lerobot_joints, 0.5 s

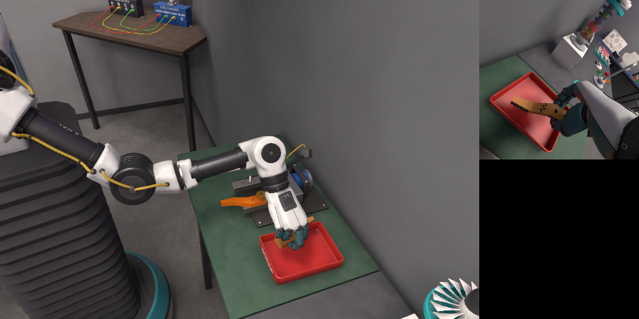R joints 39 20 58 -20 -90 76, 528 -517 87, -1 0 -100, 1 -100 0, 23, tips 15 27 124, 24 65 125, 7 65 125, -10 42 56, -22 41 51. Torso joints 441. Base. Camera 180 -894 751, 37 67 -65, 88 -47 1
{"j1.pos": 39.1, "j2.pos": 20.4, "j3.pos": 58.2, "j4.pos": -20.5, "j5.pos": -90.4, "j6.pos": 75.7, "grip.pos": 24, "thumb_x.pos": 15.1, "thumb_y.pos": 27.2, "thumb_z.pos": 124.0, "index_x.pos": 24.1, "index_y.pos": 64.7, "index_z.pos": 125.3, "middle_x.pos": 6.7, "middle_y.pos": 64.9, "middle_z.pos": 124.8, "ring_x.pos": -10.3, "ring_y.pos": 41.7, "ring_z.pos": 55.9, "little_x.pos": -21.8, "little_y.pos": 41.4, "little_z.pos": 50.9, "t1.pos": 440.6, "forward.pos": 0.0, "left.pos": 0.0, "turn_left.pos": 0.0}

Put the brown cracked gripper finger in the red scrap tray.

{"j1.pos": 38.9, "j2.pos": 19.9, "j3.pos": 54.6, "j4.pos": -21.0, "j5.pos": -87.8, "j6.pos": 78.2, "grip.pos": 8, "thumb_x.pos": 17.0, "thumb_y.pos": 47.0, "thumb_z.pos": 117.7, "index_x.pos": 22.6, "index_y.pos": 54.3, "index_z.pos": 122.3, "middle_x.pos": 5.6, "middle_y.pos": 55.9, "middle_z.pos": 121.2, "ring_x.pos": -10.0, "ring_y.pos": 41.6, "ring_z.pos": 56.5, "little_x.pos": -21.4, "little_y.pos": 41.4, "little_z.pos": 50.7, "t1.pos": 440.6, "forward.pos": 0.0, "left.pos": 0.2, "turn_left.pos": 0.0}
